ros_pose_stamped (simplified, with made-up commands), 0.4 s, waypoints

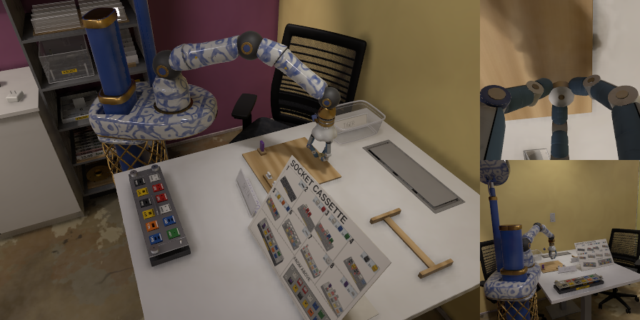R 663 -128 64, 1 -1 -100, 99 -14 1, 20, tips 0 -17 146, 16 10 146, -16 9 145. Base. Camera 489 -1253 962, -10 76 -64, 99 11 -2
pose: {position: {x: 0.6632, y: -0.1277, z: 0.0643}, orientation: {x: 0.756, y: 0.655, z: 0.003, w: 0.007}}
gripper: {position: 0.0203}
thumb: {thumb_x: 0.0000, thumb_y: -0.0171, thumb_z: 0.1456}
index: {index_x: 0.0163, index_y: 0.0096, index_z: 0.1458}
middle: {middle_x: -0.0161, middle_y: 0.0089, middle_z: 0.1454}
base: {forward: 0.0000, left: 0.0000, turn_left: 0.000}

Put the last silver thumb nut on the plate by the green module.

pose: {position: {x: 0.5705, y: -0.2212, z: 0.1621}, orientation: {x: 0.612, y: 0.790, z: -0.001, w: 0.006}}
gripper: {position: 0.0055}
thumb: {thumb_x: 0.0000, thumb_y: -0.0074, thumb_z: 0.1409}
index: {index_x: 0.0040, index_y: 0.0021, index_z: 0.1392}
middle: {middle_x: -0.0044, middle_y: 0.0030, middle_z: 0.1396}
